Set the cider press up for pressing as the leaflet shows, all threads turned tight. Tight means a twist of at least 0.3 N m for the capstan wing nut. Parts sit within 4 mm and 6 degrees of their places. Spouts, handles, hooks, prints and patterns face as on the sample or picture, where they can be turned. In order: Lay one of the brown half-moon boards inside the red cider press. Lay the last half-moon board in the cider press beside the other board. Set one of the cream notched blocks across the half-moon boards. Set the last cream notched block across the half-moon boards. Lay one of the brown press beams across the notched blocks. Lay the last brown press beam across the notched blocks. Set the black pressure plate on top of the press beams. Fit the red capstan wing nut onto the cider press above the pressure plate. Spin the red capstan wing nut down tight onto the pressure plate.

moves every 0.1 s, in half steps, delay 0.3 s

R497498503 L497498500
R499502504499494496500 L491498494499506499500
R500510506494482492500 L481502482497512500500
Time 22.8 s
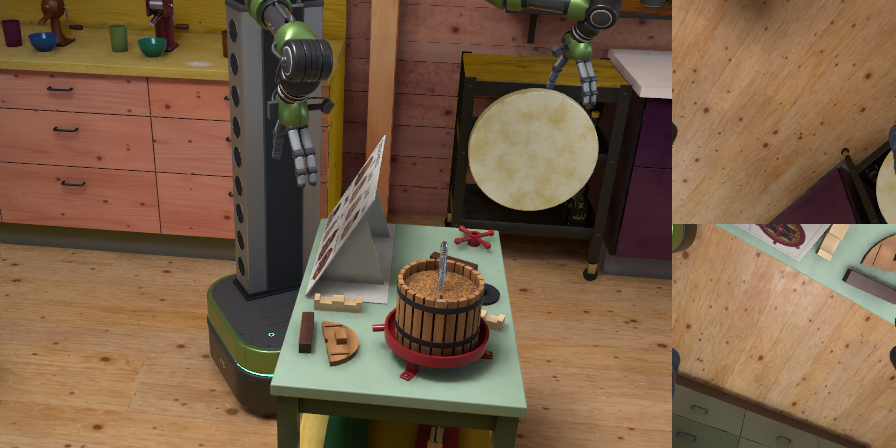C526 R482639602500600500546500411126t500425646i512574647m488574647e459553661 L654639741500600500455500589126t500575645i512426647m488426647e583567757

R500522514490464485500 L462506465494526500500
R499530524484446476500 L442508448492540500500
R493530541481428473500 L422506437487554499500
R485522561480416475500 L405502431487564499500
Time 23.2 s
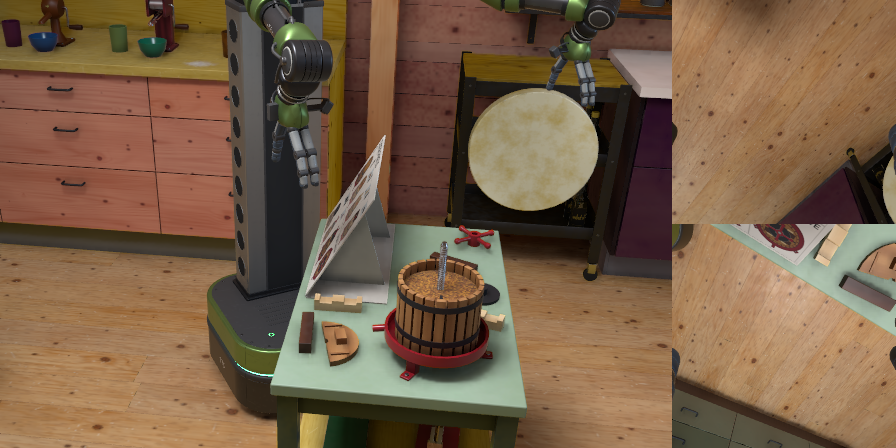C526 R483640602503600498551497414126t500425646i512574647m488574647e459555663 L653639739500600499459501591126t500575645i512426647m488426647e582568757

R474508578480410480500 L393498437487570499500
R464494591483410486500 L385492446490572499500
R454478598484412493500 L382486457492572500500
R446466601486416500500 L380480468493572499500
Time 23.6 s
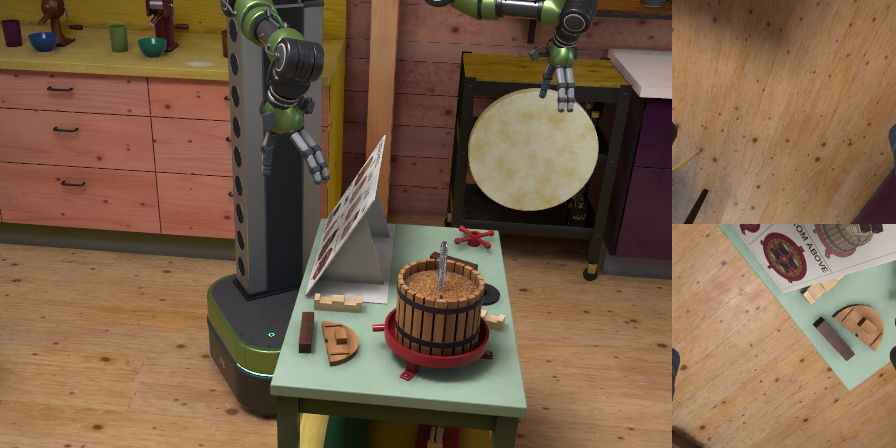C526 R482645609521598493581479445126t500425646i512574647m488574647e452570679 L639641727499600492491508599126t500575645i512426647m488426647e569576757

R439458602487424507500 L380472480496574499500
R434450601489430511500 L380466494499574496500
R430444600492434514500 L383456505501574496500
R429438595492438517500 L384450515501572496500
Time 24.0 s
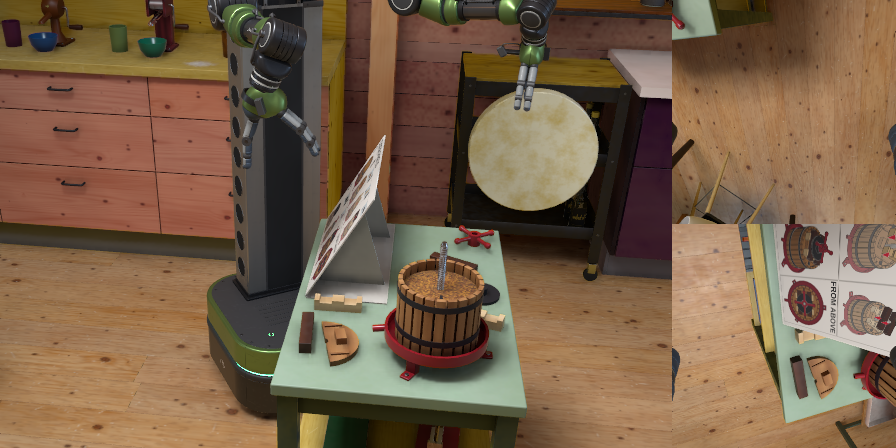C526 R474641626527596497596473496126t500425646i512574647m488574647e442583704 L618638719495599489535512593126t500575645i512426647m488426647e550583763

R426432593492444520500 L390442526503572494500
R424428588493448521500 L397438536506570491500
R426428581495454523500 L408434542507566490500
R431432573497458523500 L421434543507560490500
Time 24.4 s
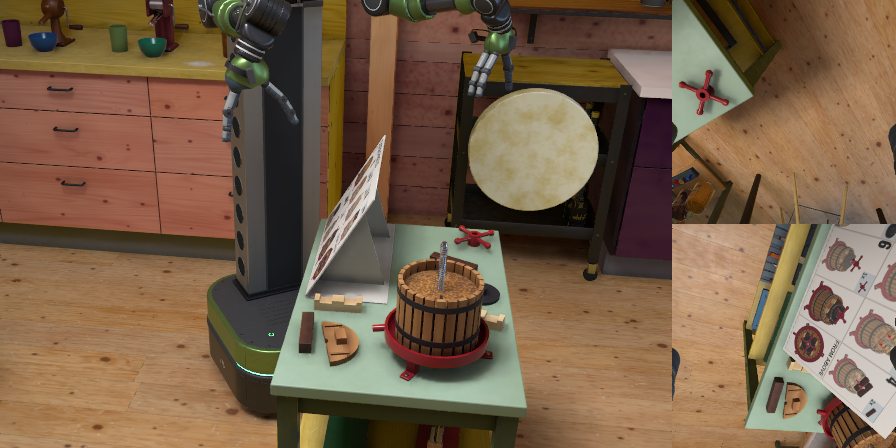C526 R461631644519598500591482536126t500425646i512574647m488574647e433587725 L597630720494600492573510568126t500575645i512426647m488426647e534587775

R445442558497468520500 L439444539507550493500
R461456543499478516500 L458458529504536496500
R476474524500488508500 L476474519503520497500
R489488511 L489488509501510499500
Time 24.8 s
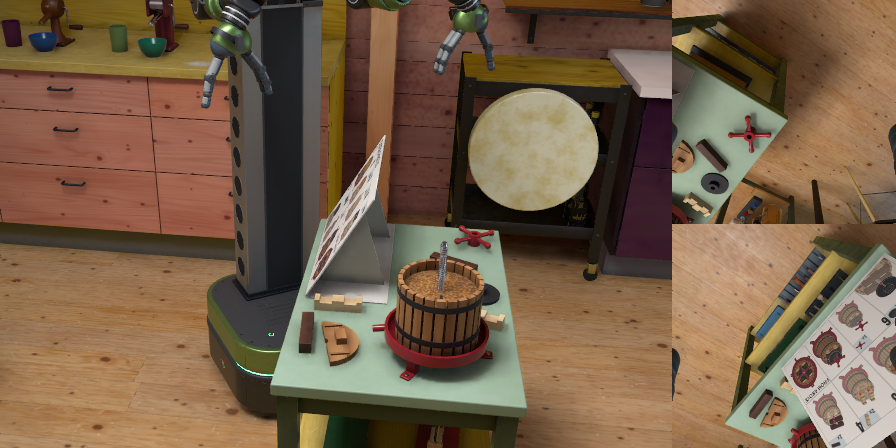C526 R448619658505600500579496561126t500425646i512574647m488574647e426585742 L582619727498600498594502534126t500575645i512426647m488426647e522586791

L497496503
hold
hold
hold
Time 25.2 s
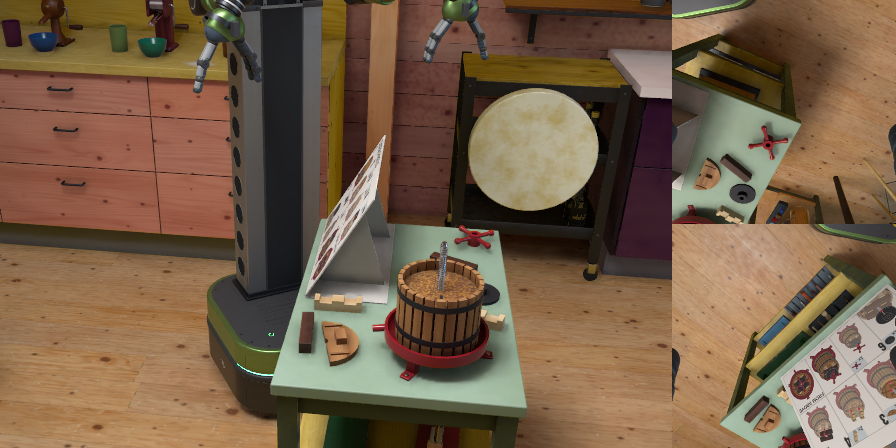C526 R444614662500600500574500567126t500425646i512574647m488574647e423584748 L577614730500600500598500521126t500575645i512426647m488426647e519584798

hold
hold
L497498503
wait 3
B500499501
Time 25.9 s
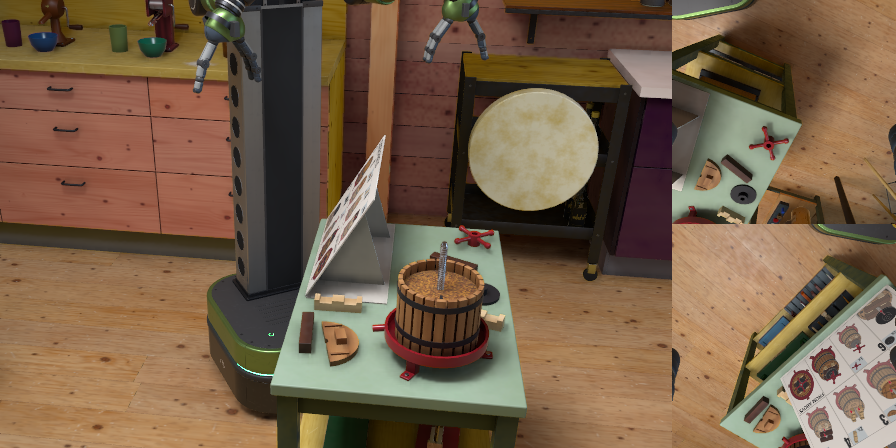C526 R444614662500600501574499567126t500425646i512574647m488574647e423584748 L577614730500600500598500521126t500575645i512426647m488426647e519584798

B500495506
B499487516
R496500501 B498478527
B498469536
L490496499 B499461545
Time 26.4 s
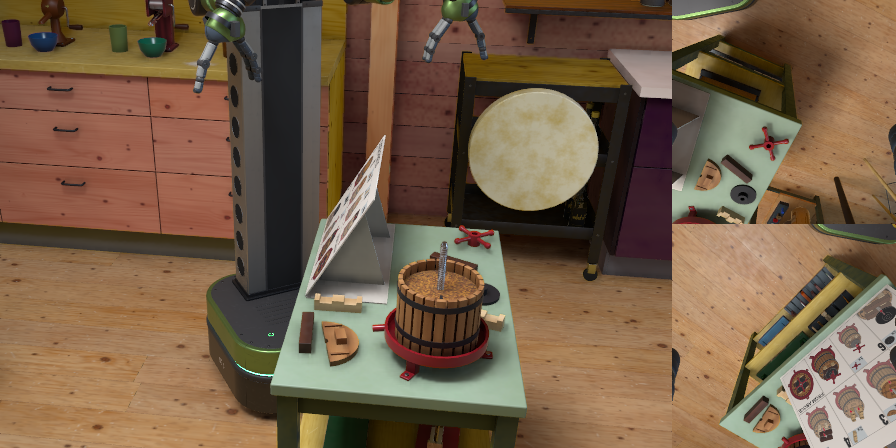C526 R444614662500600500574500567126t500425646i512574647m488574647e422584748 L577614731500600500598500522126t500575645i512426647m488426647e518584798

B499454554
B498448561
B499444567
B499441571
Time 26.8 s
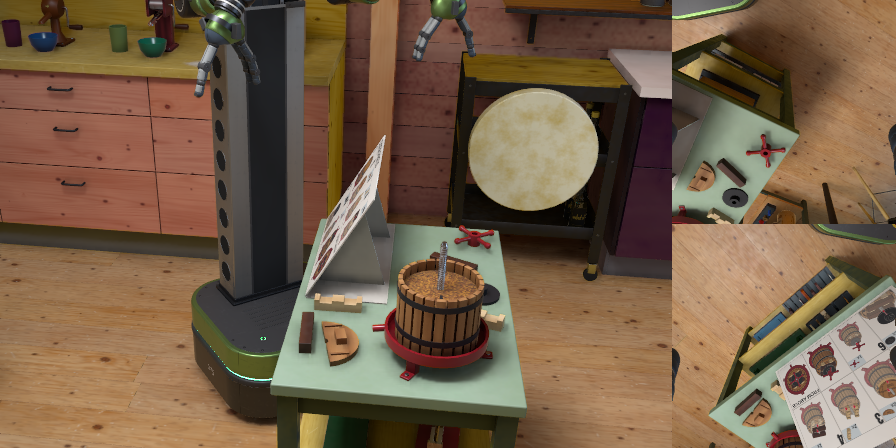C526 R444614654500600500566500575126t500425646i512574647m488574647e414584737 L569614737500600500595500532126t500575645i512426647m488426647e504584798

B499438574
B499436576
B500436577
B500437575
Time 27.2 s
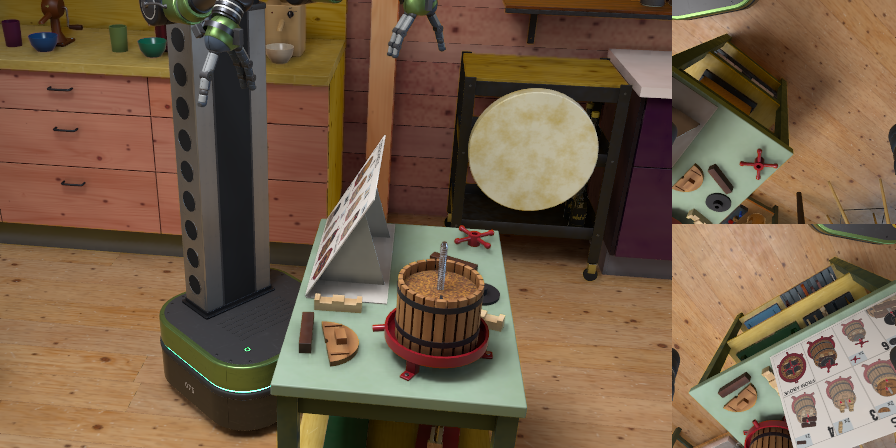C526 R447614639500600500550500587126t500425646i512574647m488574647e400584715 L552614746500600500586500550126t500575645i512426647m488426647e476584792

B499440572
B499443567
B499448562
B499454555
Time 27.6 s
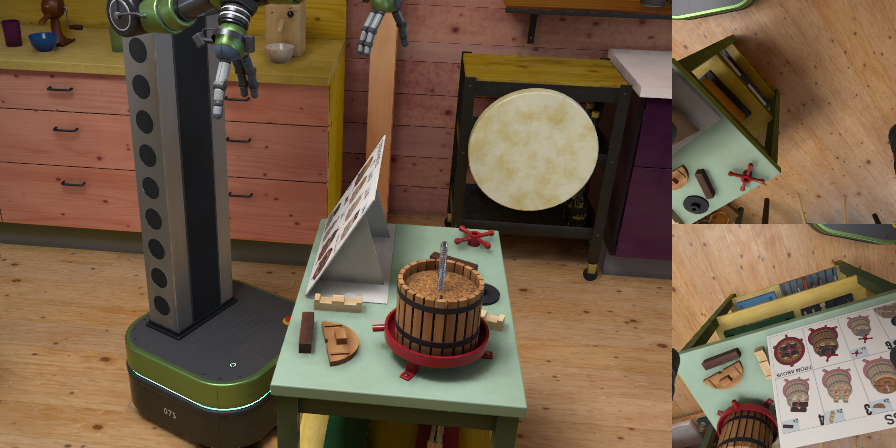C526 R453614623500600500528500596126t500425646i512574647m488574647e391584686 L531614751500600500572500569126t500575645i512426647m488426647e447584778

B498461547
B498469538
B499477528
B499485518
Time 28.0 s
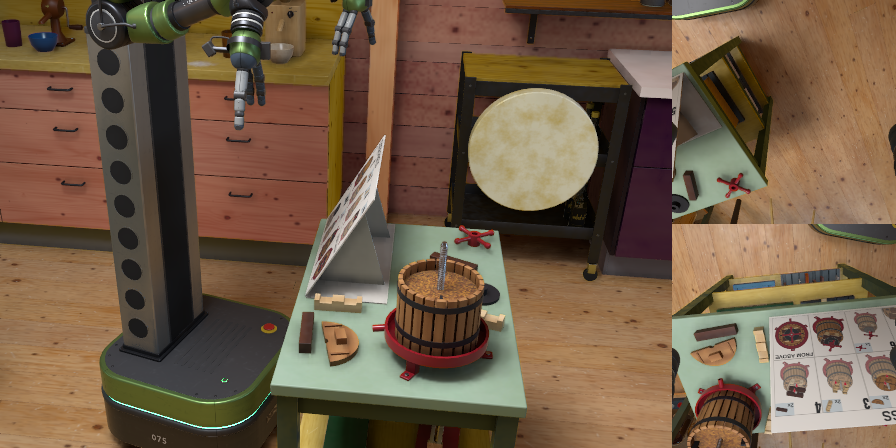C526 R462614611500600501509499600126t500425646i512574647m488574647e388584661 L513614751500600500558500582126t500575645i512426647m488426647e425584762

B499493508
B501496502
B503491501
B504482502
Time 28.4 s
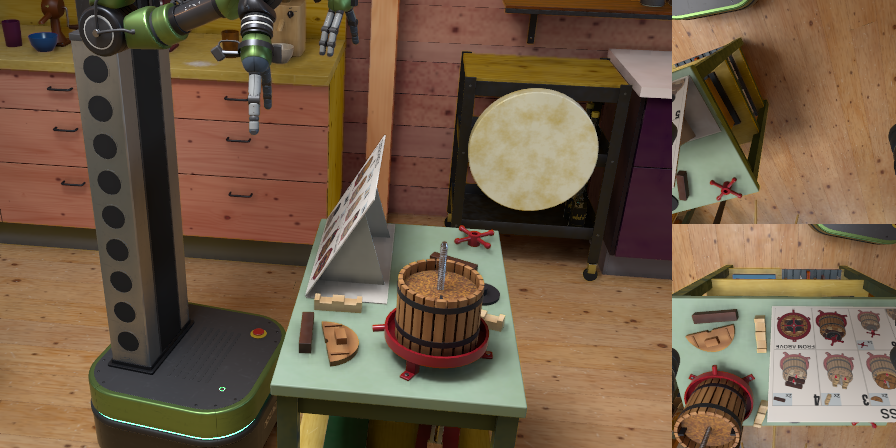C526 R466614606500600501500499600126t500425646i512574647m488574647e388584649 L505614751500600500550500587126t500575645i512426647m488426647e416584753

B505473503
B507466503
B509459504
B510454505
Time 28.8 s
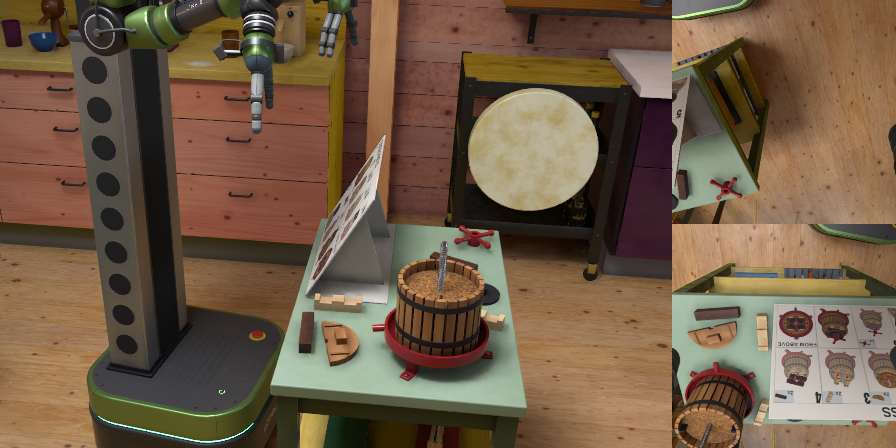C526 R467614604500600500499500600126t500425646i512574647m488574647e389584644 L505615749500600499549500587126t500575645i512426647m488426647e416584749

B511449506
B512445507
B514441507
B514438507
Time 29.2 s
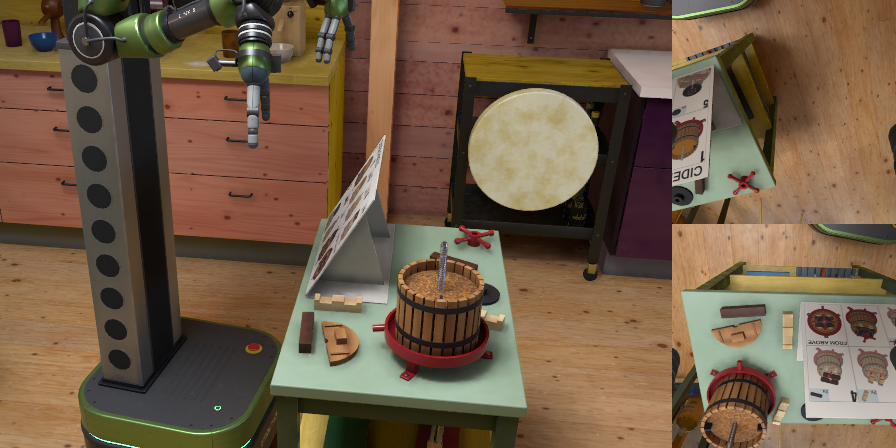C526 R467614585500600501498499600126t500425646i512574647m488574647e389584626 L503614731500600500548500588126t500575645i512426647m488426647e414584732

B514436508
B514435508
B515435507
B514437507
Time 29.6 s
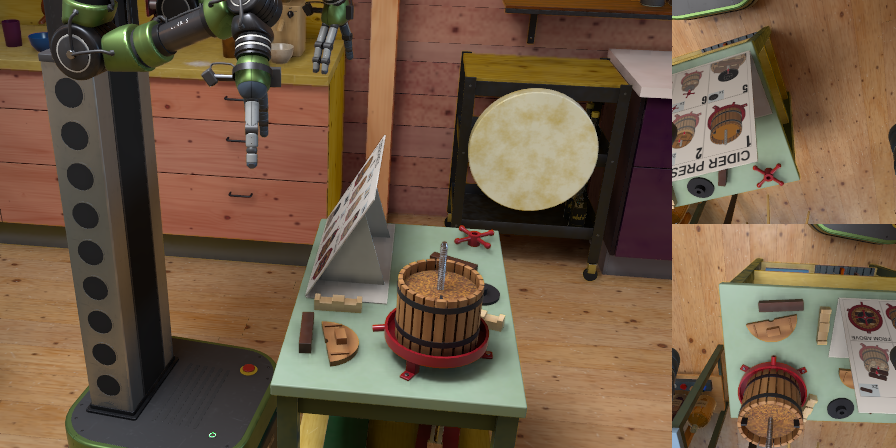C526 R469614561500600500496500600126t500425646i512574647m488574647e389584600 L502614707500600500546500589126t500575645i512426647m488426647e413584705

B514439507
B513442507
B512446507
B511450506
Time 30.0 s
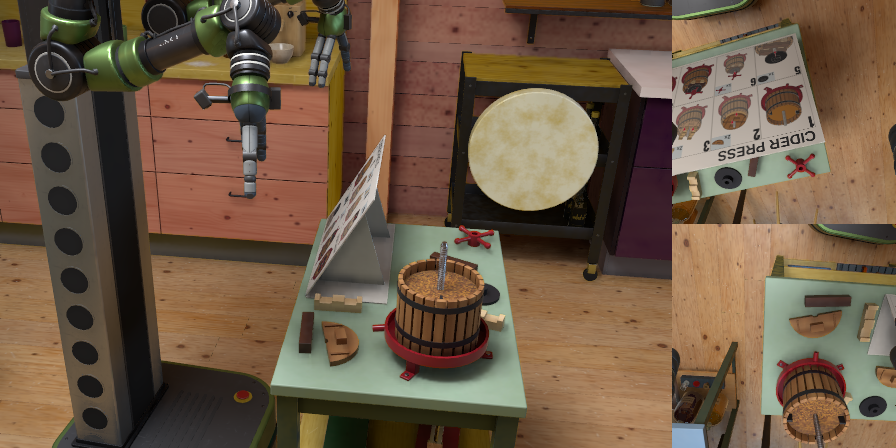C526 R471614532500600501494499600126t500425646i512574647m488574647e391584570 L501614679500600500544500590126t500575645i512426647m488426647e412584676

B510455505
B508462504
B507469504
B505476503
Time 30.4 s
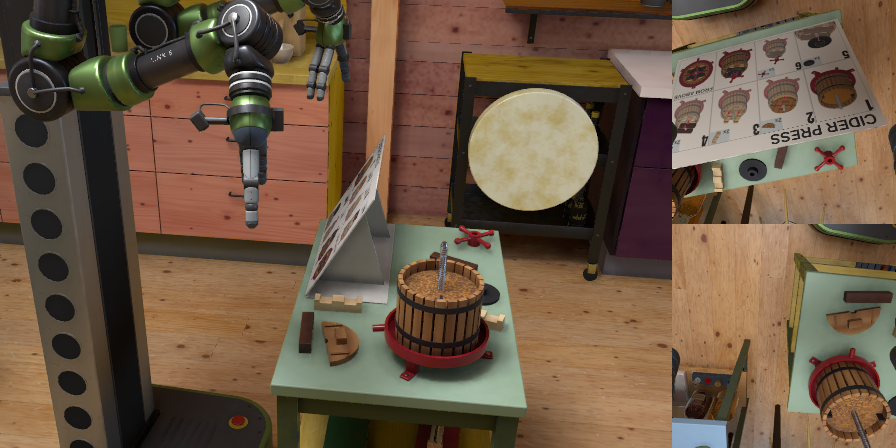C526 R474614509500600501492499600126t500425646i512574647m488574647e392584545 L500614656500600500543500591126t500575645i512426647m488426647e411584652

B503484502
B502492501
hold
hold
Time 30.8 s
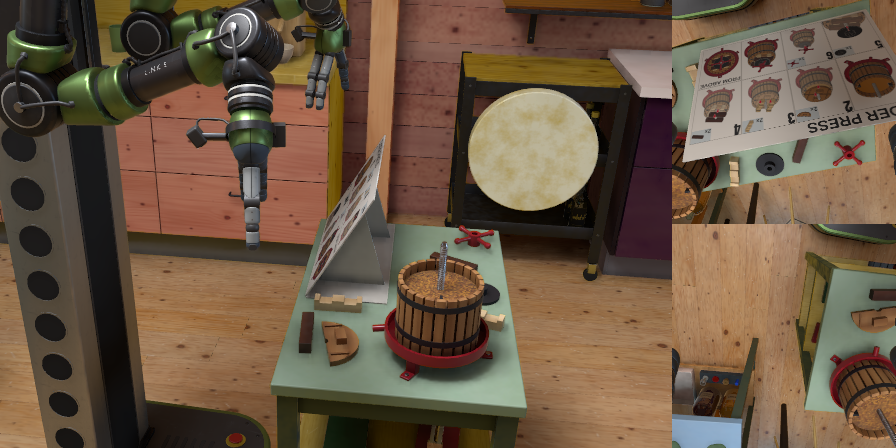C526 R476615494500600501491499600126t500425646i512574647m488574647e394584530 L500614642500600500541499591126t500575645i512426647m488426647e411584637

hold
hold
hold
hold
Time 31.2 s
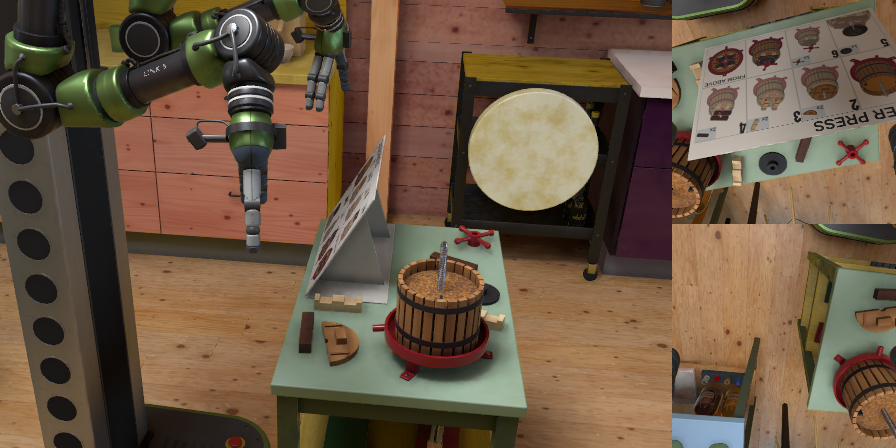C526 R476614493500600501490499600126t500425646i512574647m488574647e394584528 L500614641500600500541500591126t500575645i512426647m488426647e411584635

R499504499 L499502499
R499514501e500514500 L499514501e500514500
R499530501e500532500 L499530501e500532500
R499546501e500546500 L499548501e500546500
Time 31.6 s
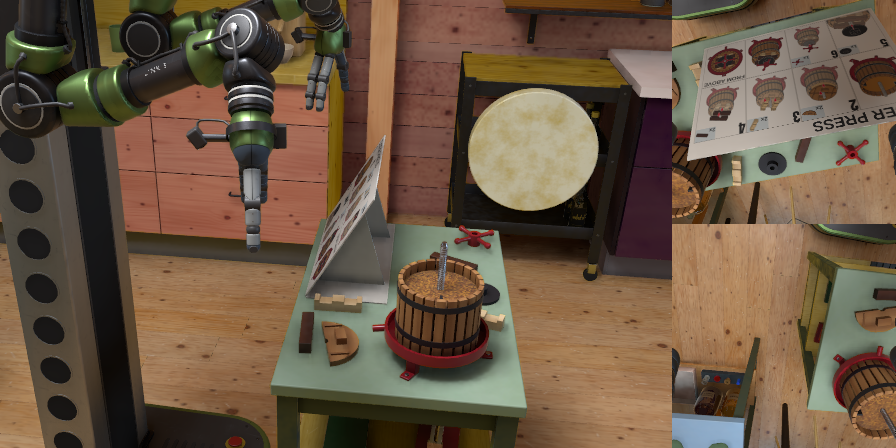C526 R476614493500600501490499600126t500425646i512574647m488574647e394584528 L500614641500600500541500591126t500575645i512426647m488426647e411584635

R499558501e497550500 L497560500e497550500
R497560500e497550500 L497560500e497550500
R497556500e497550500 L497554500e497550500
R497552500e500550500 L499550499e500550500
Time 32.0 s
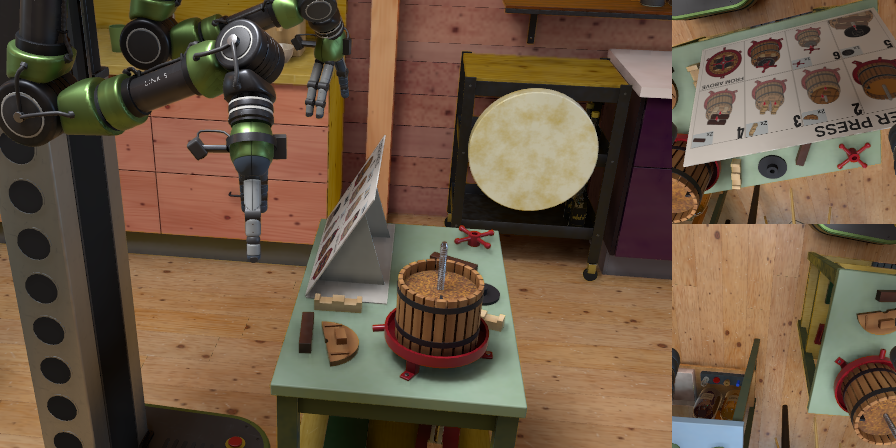C526 R476619493500600500490500600126t500425646i512574647m488574647e394588528 L500619641500600500541500591126t500575645i512426647m488426647e411588635

R499548501e500550500 L500548500e500550500
R499548501e500550500 L499548501e500550500
R500548500e500550500 L499548501e500550500
R499548499e500550500 L499548501e500550500
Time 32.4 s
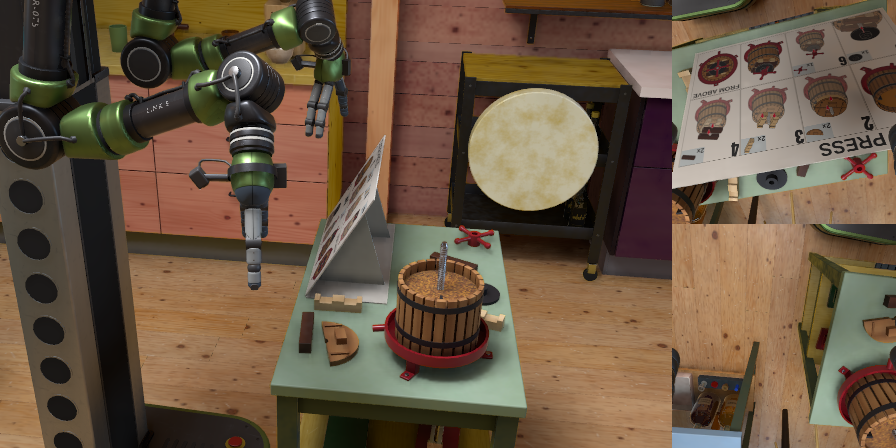C526 R476630493500600501490499600126t500425646i512574647m488574647e393597528 L500629641500600500541500591126t500575645i512426647m488426647e411597635

R499542499e503550500 L499542499e503550500
R497528500e504544499 L499528499e506544500
hold
hold
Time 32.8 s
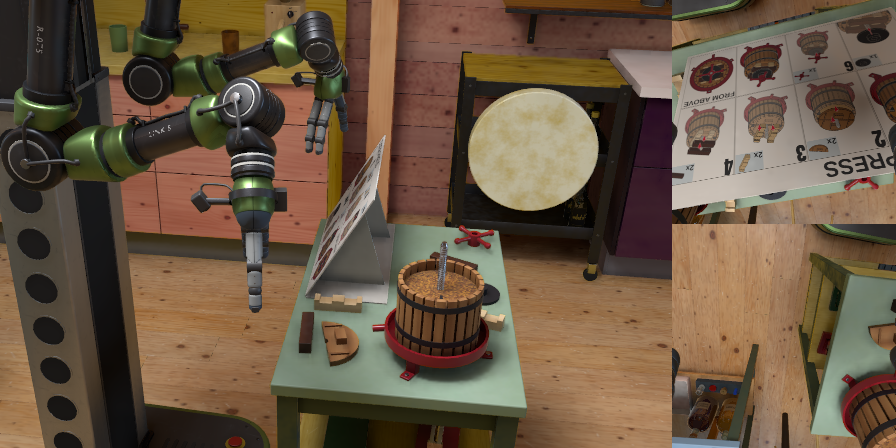C526 R476638493500600500490500600126t500425646i512574647m488574647e393606528 L500638641500600500541500591126t500575645i512426647m488426647e411606635

L499500501
hold
hold
hold
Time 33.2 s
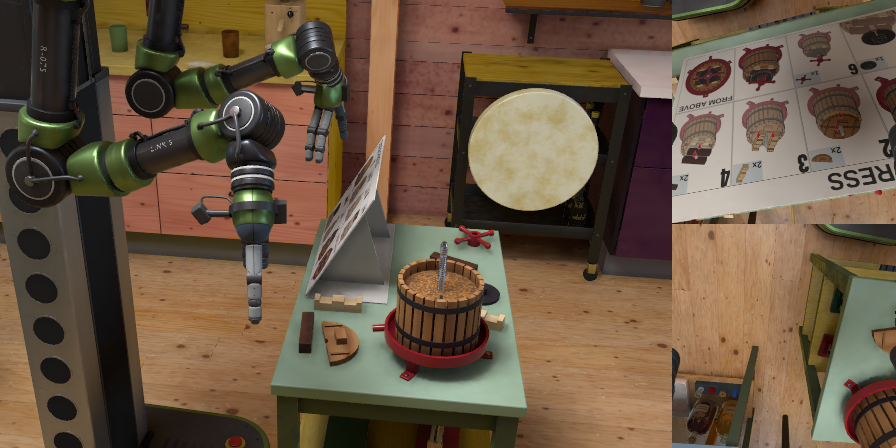C526 R476642493500600501490499600126t500425646i512574647m488574647e394612528 L500642641500600500541500591126t500575645i512426647m488426647e411612635

R500500500 L508500494500502500500t500492500i500508500m500508500
L520498489500506500500t500488500i500512500m500512500
L538498478500510500500t500488500i500512500m500512500
L553498468500510500500t500489500i500511500m500511500
L573498463500508500500t500489500i500511500m500511500
L587498460t500489500i500511500m500511500
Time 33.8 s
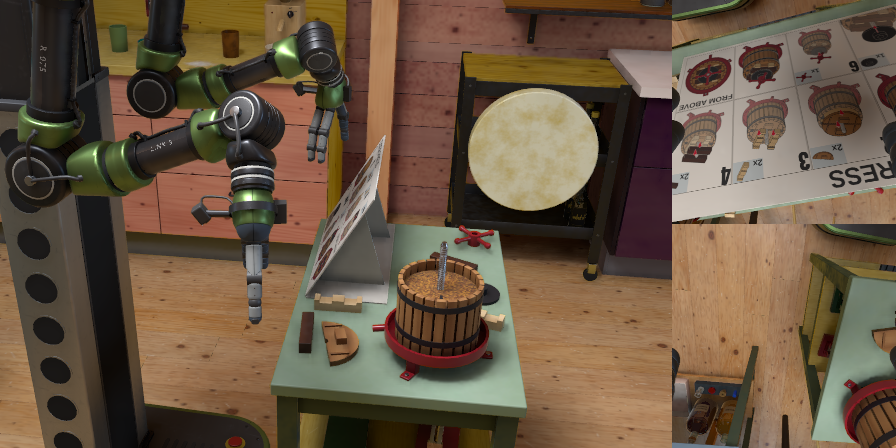C526 R476642493500600500490499600126t500425646i512574647m488574647e394612528 L502642640500600500542500591119t500569646i512433647m488433647e413612635

L596500462500500500500t500489500i500511500m500511500
L600500464499496499500t500489500i500511500m500511500
L602502468499492499500t500489500i500511500m500511500
L602506471499488499500t500489500i500511500m500511500
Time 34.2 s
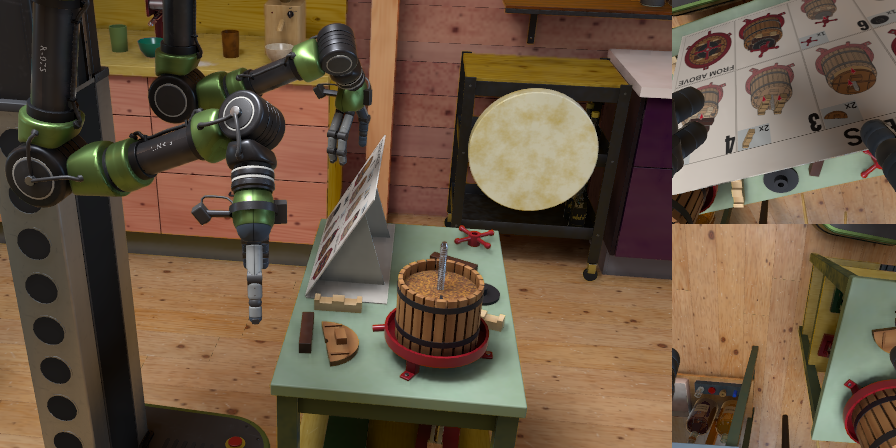C526 R476642493500600500490500600126t500425646i512574647m488574647e394612528 L514642634500600500547500588092t500555646i512446647m488446647e425614634

L602512471500488500500t500489500i500512500m500512500
L599518471500488500500t500497500i500502500m500502500
L593530468501488499500t500490498i500508499m500508499
L585544468500488497500t500496500i500504500m500504500
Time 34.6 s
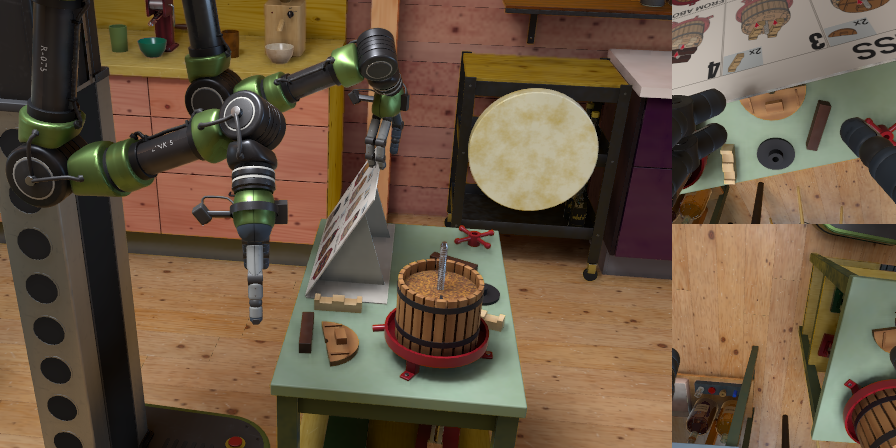C526 R476642493500600500490499600126t500425646i512574647m488574647e394612528 L532642628500600500543500590067t500542646i512459647m488459647e445614630

L566560467500488497500t500490498i500508499m500508499
L546574467499488499500t500479494i500518496m500518496
L525588469499488499500t500495499i500504499m500504499
L508598472499488499500t500505502i500497501m500497501
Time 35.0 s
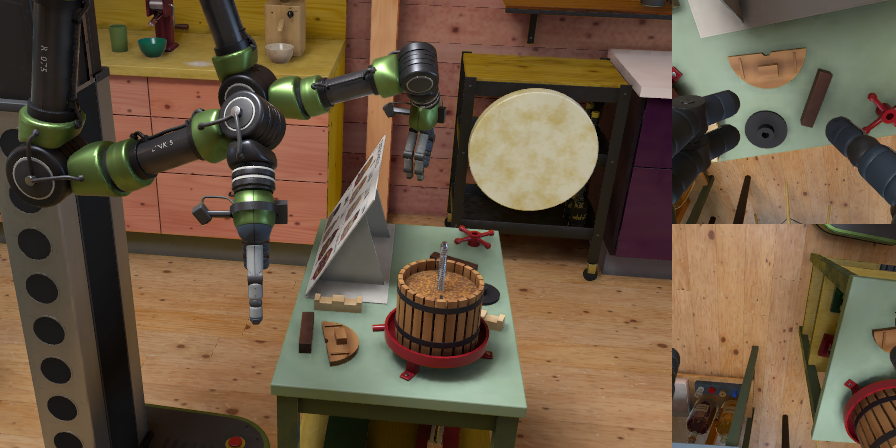C526 R476642493500600500490499600126t500425646i512574647m488574647e394612528 L550648623499600501536500593049t500533645i512467646m488467646e461610625

L494602477499486499500
L484604485500486500500t500508502
L482604490500486500500
L480600494501488499500
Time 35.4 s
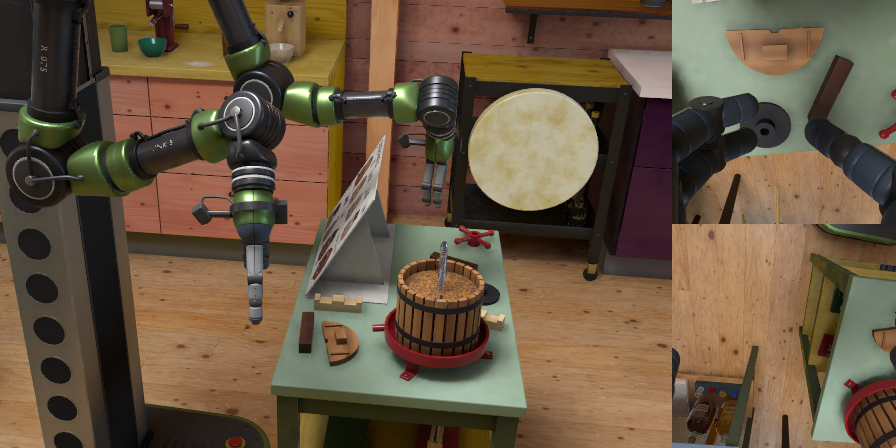C526 R476642493500600500490499600126t500425646i512574647m488574647e394612528 L556663617500600500529500596032t500524644i512475645m488475645e468608623

L484588499500490497500
L487574504
L492554506
L494536506500498500500
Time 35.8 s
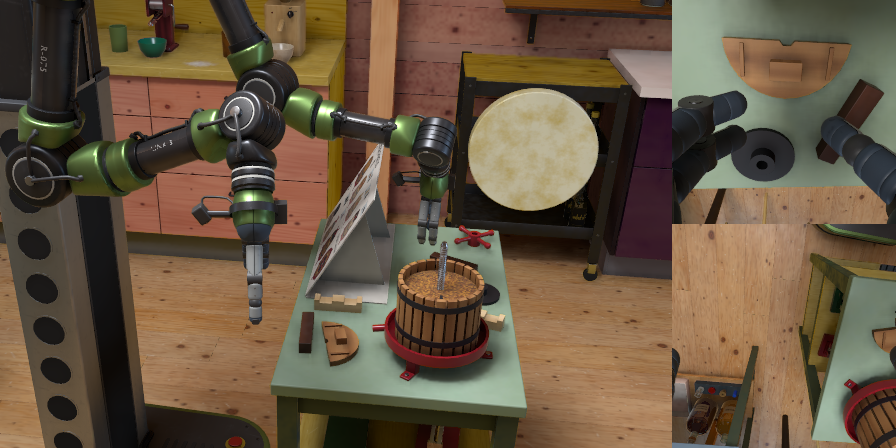C526 R476642493500600501490499600126t500425646i512574647m488574647e394612528 L554682615499600500521500598045t500532646i512469647m488469647e469607621

L497518503
hold
L497502500
hold
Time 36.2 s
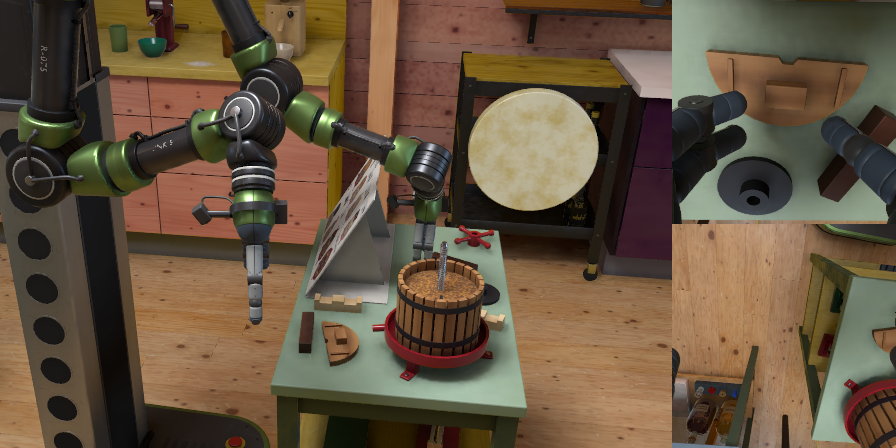C526 R476642493500600501490499600126t500425646i512574647m488574647e394612528 L552693615500600500518500598045t500532646i512469647m488469647e472606621

hold
L499512501
L500526503
L500540503
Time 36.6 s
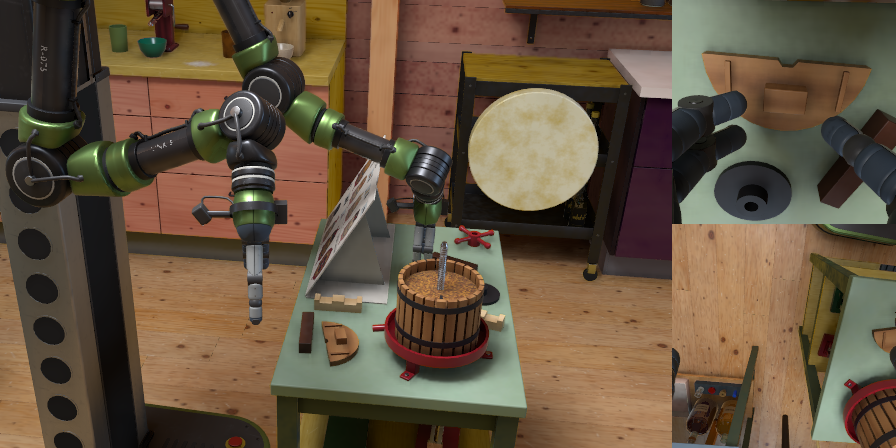C526 R476642493500600501490499600126t500425646i512574647m488574647e394612528 L552694615500600500518500598045t500532646i512469647m488469647e472605620

L499544501499500499500t500496500i500504500m500504500
L500538500t500492500i500507500m500507500
L497530500t500496499i500503499m500503499
Lt500497500i500503500m500503500
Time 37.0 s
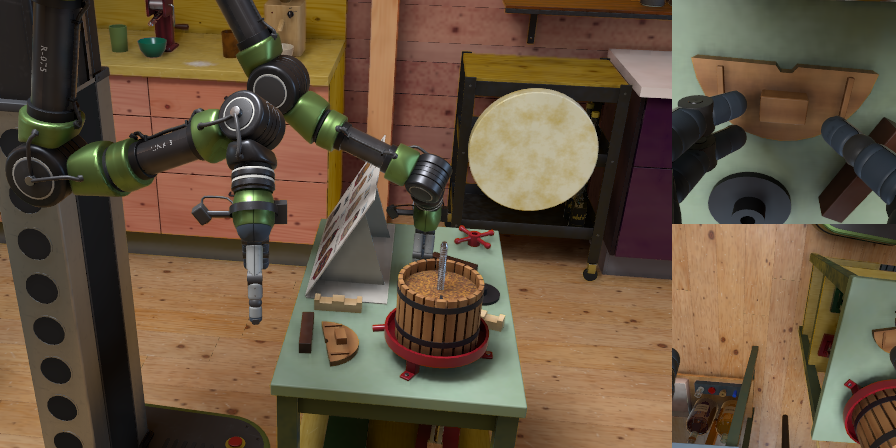C526 R476642493500600501490499600126t500425646i512574647m488574647e394612528 L552699616500600500518500598045t500532646i512469647m488469647e475604620

L497506500t500495500i500505500m500505500
L500500500500500500500t500496500i500504500m500504500
Lt500496500i500505500m500505500
Lt500498499i500501499m500501499
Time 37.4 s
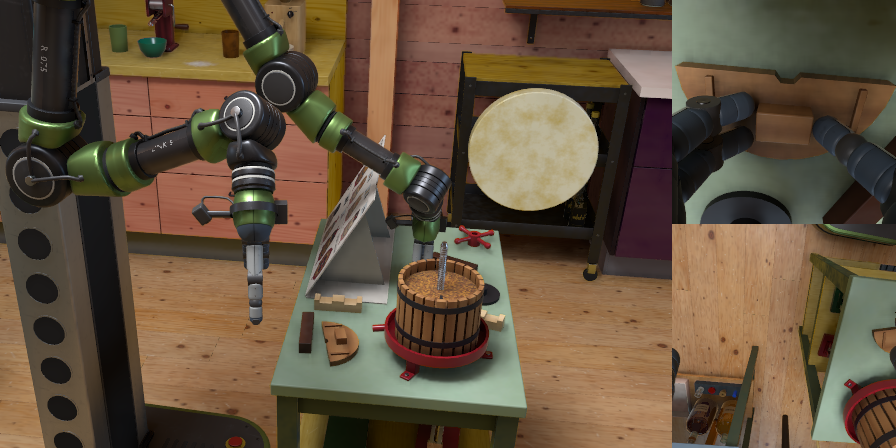C526 R476642493500600501490499600126t500425646i512574647m488574647e394612528 L552704616500600500518500598035t500526645i512474646m488474646e479602619

Lt500495498i500503499m500503499
Lt500494498i500504499m500503499
L497496500t500493498i500505499m500505499
L497480500t500494499
L497458500500496500500
L499426496500478500500
